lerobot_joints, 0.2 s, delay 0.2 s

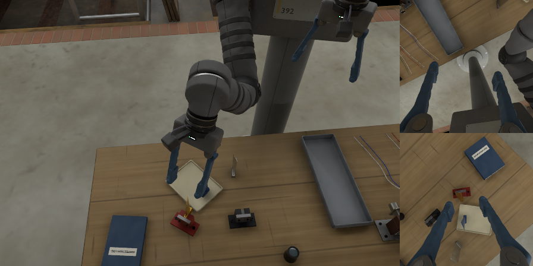R joints 42 -16 11 102 85 154 114, 621 -257 128, 38 -15 -91, -34 -94 1, 59. L joints 109 24 -80 121 -105 118 -142, 339 34 281, 0 0 -100, -38 -93 0, 124. Camera 954 -163 770, -60 -11 -79, -16 99 -1
{"right_j1.pos": 41.8, "right_j2.pos": -16.0, "right_j3.pos": 11.3, "right_j4.pos": 102.4, "right_j5.pos": 85.0, "right_j6.pos": 153.6, "right_j7.pos": 113.6, "right_grip.pos": 48, "left_j1.pos": 109.1, "left_j2.pos": 24.3, "left_j3.pos": -80.1, "left_j4.pos": 121.1, "left_j5.pos": -105.2, "left_j6.pos": 117.6, "left_j7.pos": -142.3, "left_grip.pos": 100}

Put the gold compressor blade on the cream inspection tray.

{"right_j1.pos": 33.0, "right_j2.pos": -13.8, "right_j3.pos": 5.3, "right_j4.pos": 103.5, "right_j5.pos": 99.0, "right_j6.pos": 143.9, "right_j7.pos": 129.5, "right_grip.pos": 48, "left_j1.pos": 109.2, "left_j2.pos": 24.4, "left_j3.pos": -80.1, "left_j4.pos": 121.1, "left_j5.pos": -105.2, "left_j6.pos": 117.6, "left_j7.pos": -142.3, "left_grip.pos": 100}
